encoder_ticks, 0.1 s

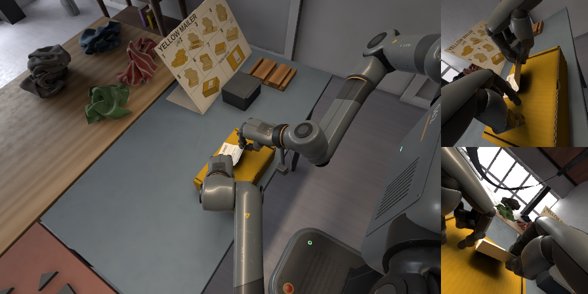R joints 34 51 -83 127 -23 -81 99, 471 -62 126, 41 0 -91, 91 0 41, 0, tips 17 35 123, 23 46 123, 6 47 125, -14 43 56. L joints 14 45 -46 124 36 -52 7, 467 42 90, 8 -10 -99, -59 80 -13, 6, tips 17 -31 124, 25 -62 125, 6 -44 75, -13 -40 67. Torso joints 731. Base. Camera 230 311 794, 37 -41 -83, -83 -55 -10
2440,2634,1107,3488,1790,1124,3170,0,17,35,123,23,46,123,6,47,125,-14,43,56,2211,2556,1529,3459,2453,1455,2129,6,17,-31,124,25,-62,125,6,-44,75,-13,-40,67,731,0,0,2048

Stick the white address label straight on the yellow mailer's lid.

2440,2635,1108,3483,1792,1130,3171,0,19,50,118,22,36,119,6,42,122,-13,43,57,2206,2552,1524,3449,2448,1465,2127,5,19,-32,124,24,-63,124,6,-44,75,-13,-40,67,731,0,0,2048
